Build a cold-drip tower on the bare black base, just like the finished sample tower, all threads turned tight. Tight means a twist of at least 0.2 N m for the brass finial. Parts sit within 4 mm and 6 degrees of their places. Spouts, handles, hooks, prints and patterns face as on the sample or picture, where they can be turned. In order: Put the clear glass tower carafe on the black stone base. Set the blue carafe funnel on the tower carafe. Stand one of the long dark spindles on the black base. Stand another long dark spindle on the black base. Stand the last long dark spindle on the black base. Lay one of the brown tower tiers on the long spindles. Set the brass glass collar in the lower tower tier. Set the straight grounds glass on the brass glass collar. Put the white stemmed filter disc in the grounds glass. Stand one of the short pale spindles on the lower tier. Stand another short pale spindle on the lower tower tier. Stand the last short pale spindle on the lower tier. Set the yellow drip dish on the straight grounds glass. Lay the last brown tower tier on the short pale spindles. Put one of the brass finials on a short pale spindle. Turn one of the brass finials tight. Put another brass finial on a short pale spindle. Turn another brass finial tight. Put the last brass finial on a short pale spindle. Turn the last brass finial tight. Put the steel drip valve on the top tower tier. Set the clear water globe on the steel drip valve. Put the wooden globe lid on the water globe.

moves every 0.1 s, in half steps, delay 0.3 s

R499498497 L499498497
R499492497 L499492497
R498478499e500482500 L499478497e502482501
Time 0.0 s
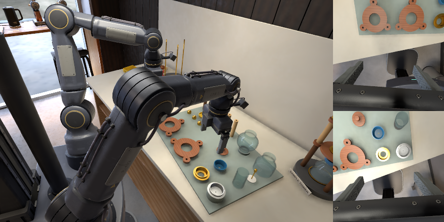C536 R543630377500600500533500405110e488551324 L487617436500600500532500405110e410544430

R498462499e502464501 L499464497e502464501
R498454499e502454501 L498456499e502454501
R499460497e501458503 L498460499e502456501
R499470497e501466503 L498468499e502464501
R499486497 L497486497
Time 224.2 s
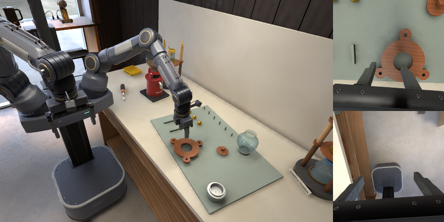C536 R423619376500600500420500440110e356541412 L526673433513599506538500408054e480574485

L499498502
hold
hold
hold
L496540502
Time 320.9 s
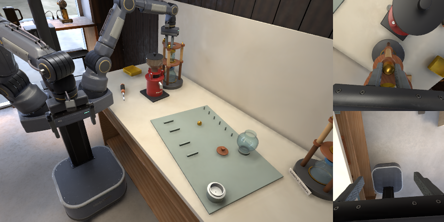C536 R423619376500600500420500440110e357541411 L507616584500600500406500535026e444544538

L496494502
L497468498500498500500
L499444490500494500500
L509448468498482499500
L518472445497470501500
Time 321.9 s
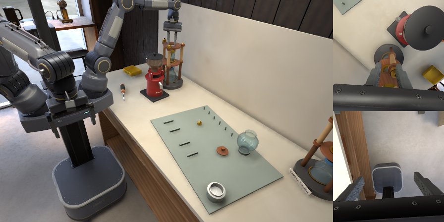C536 R424619375500600500420500440110e357541411 L512608571500600499401500512032e444542533

L527540429496462500510
L526540426497462498500
L525542428497462498500
L525542431497462498500
L527544432497462498500
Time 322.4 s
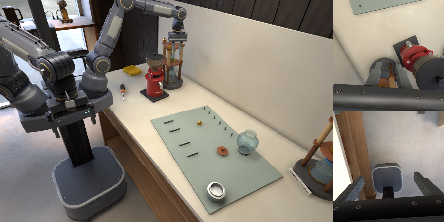C536 R424619376500600500420500440110e356541411 L520619552501600495403500477032e446543532

L527544432497462498500
L525546431497462498500
L525546431497460498500
L525544431497460498500
L525544431498462496500
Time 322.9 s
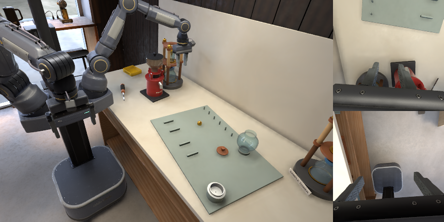C536 R424619376500600500420500440110e356541411 L527631533504600494416500446042e452546530

L526544434498462496500
L527546432498462496500
L527546432498462496500
L526546434498462496500
L524546432499460497500
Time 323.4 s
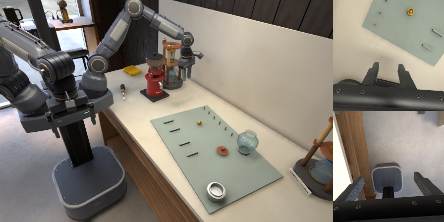C536 R423619375500600500420500440110e356541411 L535644515509599494440500420042e461551525

L526546434499460497500e540532467
L526546434498462496500
L526546434498462496500
L526546434500462496500
L526548434500462496500
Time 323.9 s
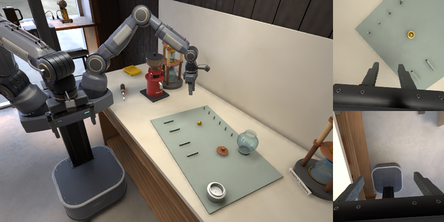C536 R424619375500600500420500440110e356541411 L542657497513599496471500404042e471558517

L525550435500460496500
L525548440500462496500
L521548442500464496500
L511530464499478497500
L502508489499492497500
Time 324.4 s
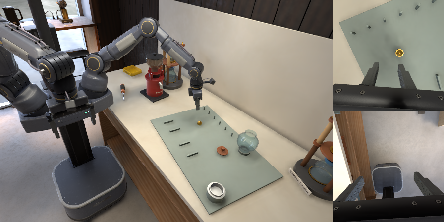C536 R424619375500600500420500440110e356541412 L550670479516599502506501400042e480569501

hold
hold
hold
hold
hold
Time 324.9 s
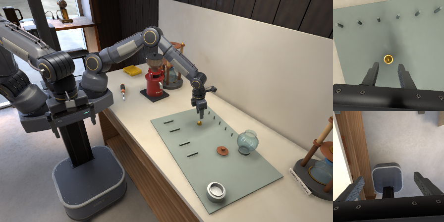C536 R423619376500600500420500440110e356541412 L552675473518598504520500402042e482573496

L499496502
hold
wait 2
L502540501
L506580502
L505584503
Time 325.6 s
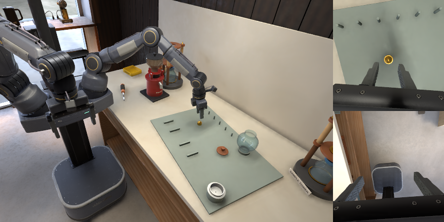C536 R424619375500600500420500440110e356541412 L553675473518598504520500402042e482573496

L503554502
L499524502
L497506501
hold
L498498499500500500460
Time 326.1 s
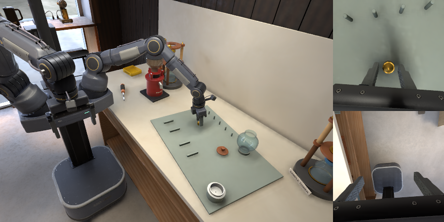C536 R424619375500600500420500440110e356541412 L554691474518598504520500402042e487584494

L498498499500500500460
L497498501500500500460
hold
L497496501
L497496501500500500469
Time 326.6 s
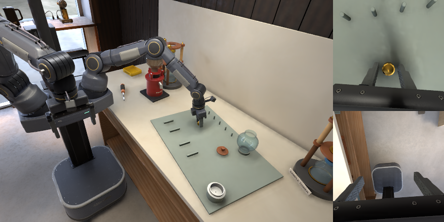C536 R424619375500600500420500440110e356541412 L554692474518598504520500402042e487585494

hold
hold
L497492501
L498468499
L498446499
L497454501
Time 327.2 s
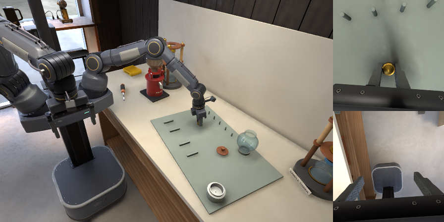C536 R424619375500600500420500440110e356541412 L554691474518598504520500402026e487584494

hold
hold
hold
L493458526500494500500
L489422555499490497500
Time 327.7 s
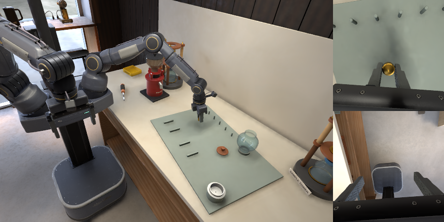C536 R424619375500600500420500440110e356541412 L554684474518598504520500402026e485580495

L486408577499486497500e468434550
L483422586501486498500
L482430591500486500500
L482434595500488500500
L481438597501488498500
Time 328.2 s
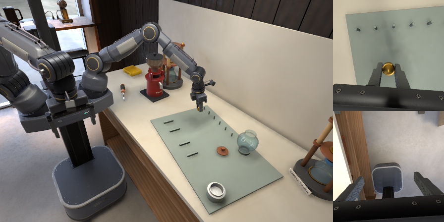C536 R423619376500600500420500440110e356541412 L552668488519598505528500404026e479567504

L481440597501486498500
L480442601501486498500
L481444597500488500500
L481444600500488500500
L482444602501486498500
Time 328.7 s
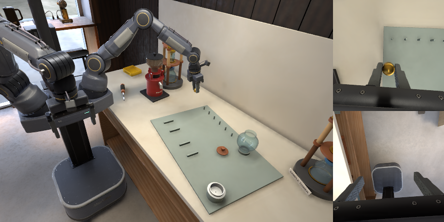C536 R423619376500600500420500440110e356541412 L548653513519598508540500408026e469556515

L481448600501486498500
L479448599503486499500
L479448599501486498500
L480446601501488498500
L481446604501488498500
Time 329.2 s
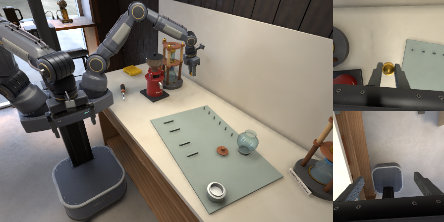C536 R423619376500600500420500440110e356541411 L543639540518598511551500414026e461550523

L481450600501486498500
L480450601501486498500
L479448603501486498500
L479448603500486500500e503518535
L480450601502488501500
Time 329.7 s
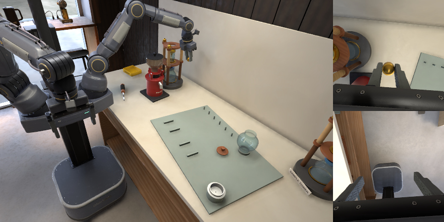C536 R424619375500600500420500440110e356541411 L539626567518597514561500420026e458550529

L479452603503488499500
L481450604501486498500
L480456601501486498500
L481462600501488498500
L487476565501492498500
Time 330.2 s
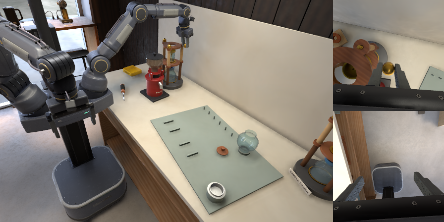C536 R423619376500600500420500440110e356541411 L534613594517597516570500428026e460557539

L494488525
L497494501
hold
hold
hold
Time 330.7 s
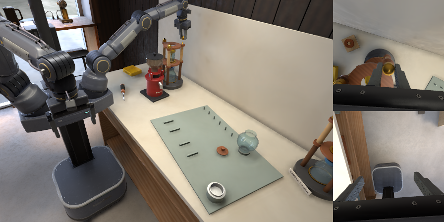C536 R423619375500600500420500440110e356541411 L532608607516597518574500433026e464567548

hold
hold
L494498498
hold
hold
hold
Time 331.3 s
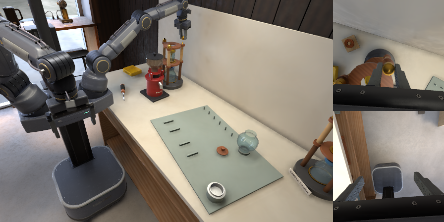C536 R424619376500600500420500440110e356541411 L532608607516597518574500433026e463566547

L496506502495500504500
L493516500492500509500
L493520500493500507500
L496512500
L497510498
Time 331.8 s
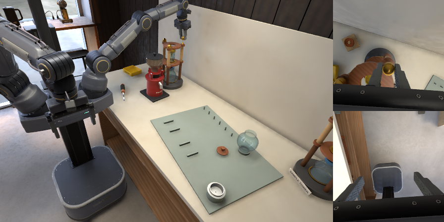C536 R423619375500600500420500440110e356541411 L531610607513598515574500433026e465571550

L497514498
L496512500
hold
hold
L496498500
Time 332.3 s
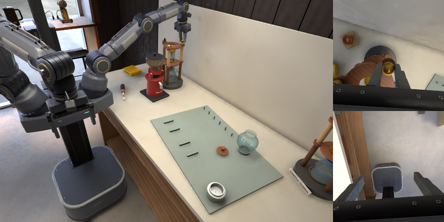C536 R423619375500600500420500440110e356541411 L531614607512598514574500433026e465571550

L496502500
L497504501
hold
hold
hold
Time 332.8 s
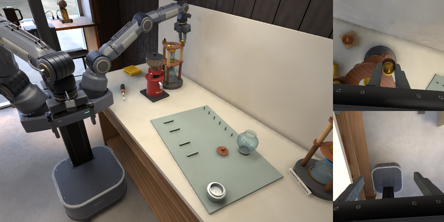C536 R423619375500600500420500440110e356541411 L531615607512598514574500433026e465570549

L497498501501516498500
L497498501500532500500
L497498498498540499500
L497498498500546500500
L496498500507572504500
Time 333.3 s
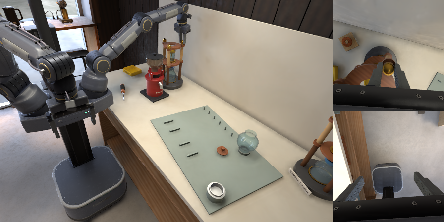C536 R424619375500600500420500440110e356541411 L531615607514598512566500425025e464570550

L496498500513596509500
L496498500520610510500
L496498500521612511500
L496498500521612511500
L496498500520612510500
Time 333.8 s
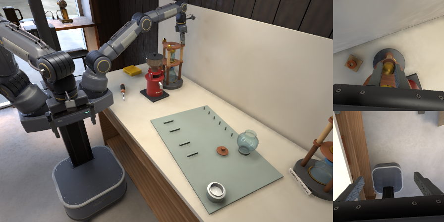C536 R424619376500600500420500440110e356541411 L531615607516598508501508400026e463570552

L497498501520614510500
L497498501520616510500
L497498501521612509500
L497498501521614509500
L497498501520614510500
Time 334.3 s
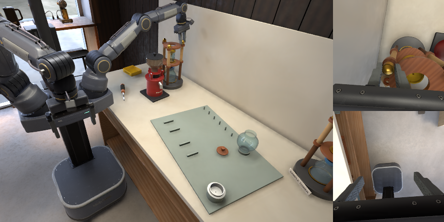C536 R423619375500600500420500440110e356541411 L531615607515598509415517449026e463571552

L497498501518606509510
L497498501511568505507
hold
L497498501500504500500
hold
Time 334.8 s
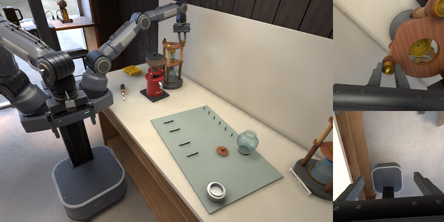C536 R423619375500600500420500440110e356541411 L531615607516598510408511538026e462569552

hold
hold
hold
L497496501493458496500
L497496501487414491500
L496498500483396489500
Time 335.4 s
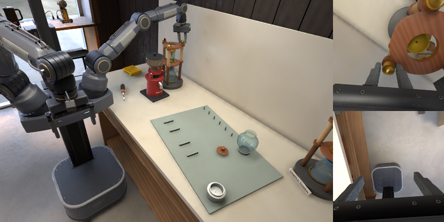C536 R424619375500600500420500440110e356541411 L531615607516598510409511539033e462570553

L496498500483394489500
L497498498483392489500
L497498501483394489500
L497498501483394489500
L496498500482394491500
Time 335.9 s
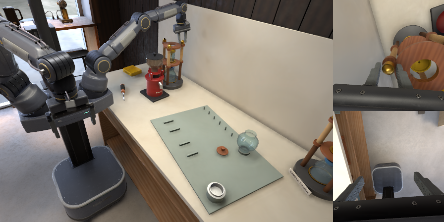C536 R423619375500600500420500440110e356541411 L531615607516598510413518454033e462569552

L496498500482392491500
L496498500483392489500
L496498500483392489500
L496496500483394489500
L497498501483394489500
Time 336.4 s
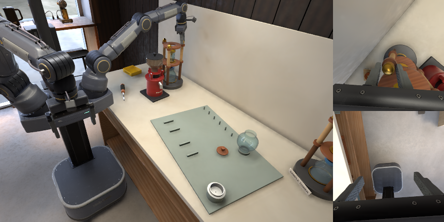C536 R424619376500600500420500440110e356541411 L531615607515598509491511401033e463570551

L497498501483394489500
L496498500483392489500
L496498500483392489500
L497496501483396489500
L497498501483396489500
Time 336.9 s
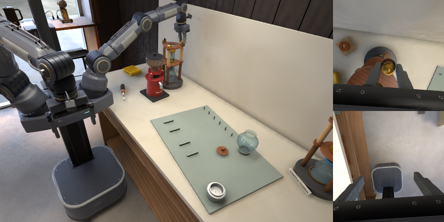C536 R424619376500600500420500440110e356541411 L531615607516598510577494437033e464570550

L496498500483394489500
L496498500483394489500
L496498500483396489500
L497498501483396489500
L497496501483394489500
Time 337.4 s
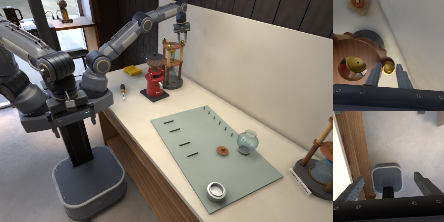C536 R424619375500600500420500440110e356541411 L531614607516598510594482528033e465569549

L497498501483392489500
L496498500482392491500
L496498500483394489500
L496498500483394489500
L496496500483400489500
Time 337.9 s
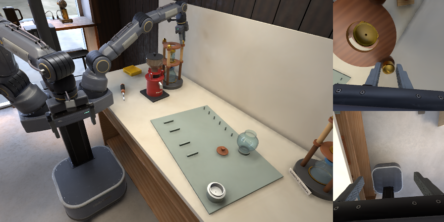C536 R423619375500600500420500440110e356541411 L531614607515598509528486595033e466570549

L497498501490436494500
L497498501
hold
L496496500500500500467
hold
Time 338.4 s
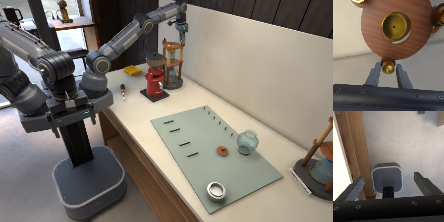C536 R424619376500600500420500440110e356541411 L531614607516598509462497593033e466570548

hold
hold
hold
hold
hold
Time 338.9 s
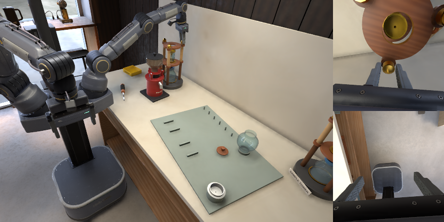C536 R424619376500600500420500440110e356541411 L531614607516598510462497593025e466570548

hold
L497500501507542504500
L497500501513586509500
L497498501518606509500
L497498501518608509500
L497498501518606509500
L497498501518604509500
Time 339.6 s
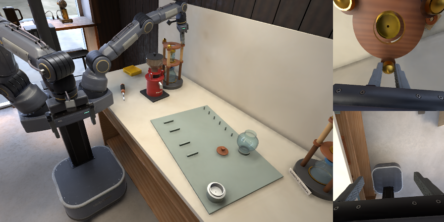C536 R423619376500600500420500440110e356541411 L531614607516598509501491600025e466571549

L497498501520606510500
L497500501518606509500
L497500501518608509500
L497500501516604508500
L497500501516606508500
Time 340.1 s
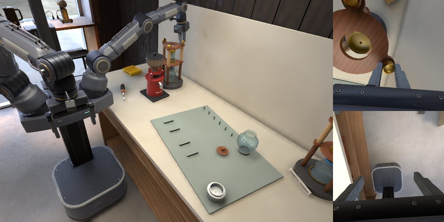C536 R424619376500600500420500440110e356541411 L531614607515598509583482553026e465571550

L497500501516606508500
L497500501518608509500
L497500501518608509500
L497500501517604511500
L497500501517606511500
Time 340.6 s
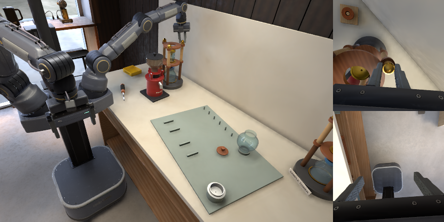C536 R423619375500600500420500440110e356541411 L531614607516598509591489459026e464570550

L497498501516606508500
L497498501518606509500
L497498501520606510500
L497498501520608510500
L497498501520606510500
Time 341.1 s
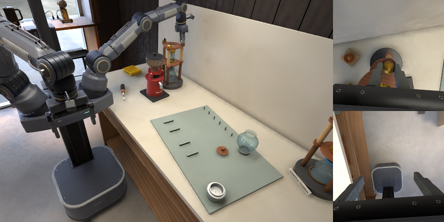C536 R424619376500600500420500440110e356541411 L531615607516598508519505402025e463570551

L497498501520606510500
L497498501518606509500
L497498501518608509500
L497498501518608509500
L497498501516606508500
